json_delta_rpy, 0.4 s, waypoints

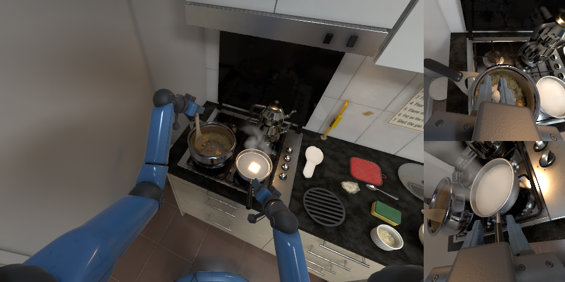R 463 -196 201, 82 8 -57, -32 -76 -56, 42. L 747 56 367, 58 -47 -67, -64 -77 -1, 14. Base. Head 0 50. Camera 108 1 911, 64 0 -77, 0 -100 0

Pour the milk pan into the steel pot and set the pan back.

{"right": {"position": {"x": -0.1, "y": -0.3, "z": 0.0}}, "left": {"position": {"x": -5.9, "y": -0.6, "z": -0.4}, "rotation": {"roll": 0.0, "pitch": 0.2, "yaw": -0.1}, "grip": 0.00}, "head": {"pan": 0.2, "tilt": -0.1}}
